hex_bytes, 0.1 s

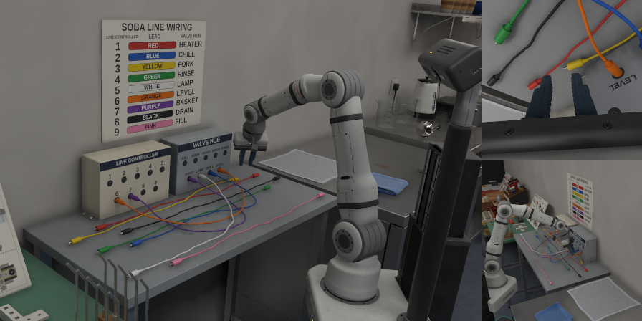R 70 585 1746, -8 91 40, -98 -1 -17, 23. Base. Camera 681, 3 32 95, 100 -9 0

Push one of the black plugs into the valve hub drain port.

79F76083385D8028DCCB0800800800
